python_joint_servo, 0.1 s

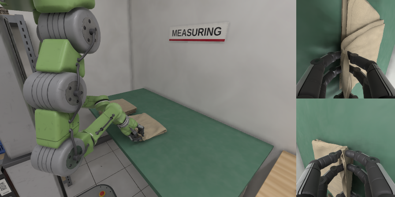R joints -40 -33 7 117 134 76 25, 361 -87 44, 59 0 -81, -81 1 -59, 2, tips 18 -12 145, 18 6 143, -18 8 144, -18 -8 144. L joints -49 -30 10 112 128 82 30, 359 46 42, 59 0 -80, 80 -1 59, 0, tips 18 5 147, 18 -11 146, -18 -9 144, -18 9 147. Torso joints 799. Base. Camera -7 -660 566, 55 74 -39, 80 -60 1
right.servo_j([-0.701, -0.574, 0.115, 2.048, 2.330, 1.321, 0.437])
right.gripper.move(0.002)
right.move_thumb(0.018, -0.012, 0.145)
right.move_index(0.018, 0.006, 0.143)
right.move_middle(-0.018, 0.008, 0.144)
right.move_ring(-0.018, -0.008, 0.144)
left.servo_j([-0.861, -0.522, 0.171, 1.961, 2.232, 1.426, 0.527])
left.gripper.move(0.000)
left.move_thumb(0.018, 0.005, 0.147)
left.move_index(0.018, -0.011, 0.146)
left.move_middle(-0.018, -0.009, 0.144)
left.move_ring(-0.018, 0.009, 0.147)
torso.move(0.799)
base.move(0.000, 0.000, 0.000)

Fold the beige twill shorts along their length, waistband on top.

right.servo_j([-0.735, -0.583, 0.095, 2.037, 2.304, 1.281, 0.512])
right.gripper.move(0.000)
right.move_thumb(0.018, 0.017, 0.128)
right.move_index(0.018, -0.029, 0.117)
right.move_middle(-0.018, -0.029, 0.117)
right.move_ring(-0.018, 0.030, 0.116)
left.servo_j([-0.890, -0.531, 0.152, 1.953, 2.219, 1.390, 0.593])
left.move_thumb(0.018, -0.027, 0.124)
left.move_index(0.018, 0.033, 0.114)
left.move_middle(-0.018, 0.029, 0.117)
left.move_ring(-0.018, -0.034, 0.113)
